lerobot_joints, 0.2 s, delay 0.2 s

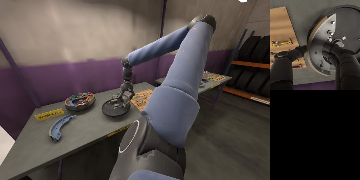R joints 34 132 -52 125 -56 16 70, 325 -772 115, 11 -8 -99, 84 54 5, 45, tips 0 -33 176, 15 35 178, -15 35 178. Torso joints 600. Base. Head -76 27. Camera 74 -98 577, 22 -86 -46, -97 -24 0
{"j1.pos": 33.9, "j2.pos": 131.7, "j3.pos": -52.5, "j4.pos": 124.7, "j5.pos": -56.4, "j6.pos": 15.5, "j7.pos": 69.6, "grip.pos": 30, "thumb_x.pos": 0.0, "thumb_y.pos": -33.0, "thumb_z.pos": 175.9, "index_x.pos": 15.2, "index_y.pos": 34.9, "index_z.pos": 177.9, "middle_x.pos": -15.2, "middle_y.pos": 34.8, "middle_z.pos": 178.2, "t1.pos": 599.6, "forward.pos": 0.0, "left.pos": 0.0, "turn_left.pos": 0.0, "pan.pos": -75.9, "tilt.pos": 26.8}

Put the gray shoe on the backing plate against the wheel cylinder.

{"j1.pos": 34.3, "j2.pos": 131.3, "j3.pos": -53.5, "j4.pos": 125.0, "j5.pos": -55.8, "j6.pos": 14.5, "j7.pos": 69.6, "grip.pos": 20, "thumb_x.pos": 0.0, "thumb_y.pos": 0.7, "thumb_z.pos": 162.2, "index_x.pos": 15.2, "index_y.pos": 6.9, "index_z.pos": 169.0, "middle_x.pos": -15.2, "middle_y.pos": 7.2, "middle_z.pos": 169.8, "t1.pos": 599.8, "forward.pos": -0.1, "left.pos": 0.0, "turn_left.pos": 0.0, "pan.pos": -75.9, "tilt.pos": 26.8}
